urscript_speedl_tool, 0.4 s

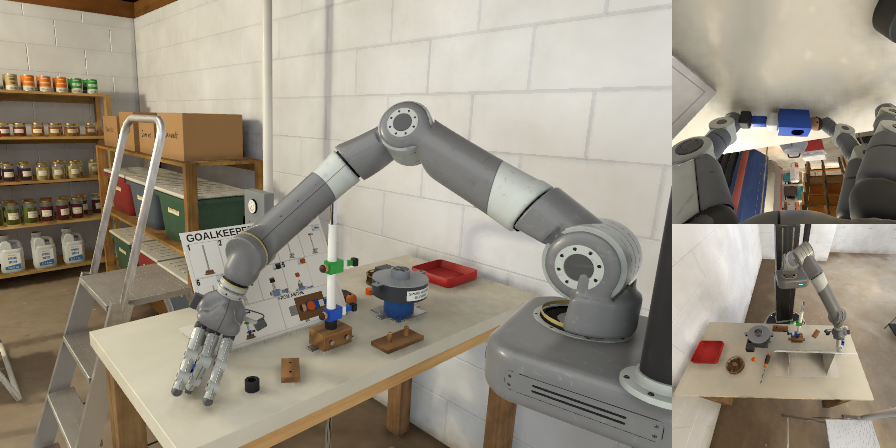R -288 520 915, -43 89 -13, 26 -2 -97, 107, tips 0 -69 176, 30 119 162, 0 61 179, -30 118 162. Base. Camera 546, 1 22 98, 100 -2 0

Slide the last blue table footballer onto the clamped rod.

speedl(in_tool([-0.033, 0.005, -0.099, 0.03, 0.00, 0.06]), a=5)
rq_move(102)
set_thumb([0.000, -0.014, -0.002])
set_index([0.000, -0.027, 0.017])
set_middle([0.000, 0.021, 0.003])
set_ring([0.000, -0.025, 0.017])
set_base([0.000, 0.000, 0.000])
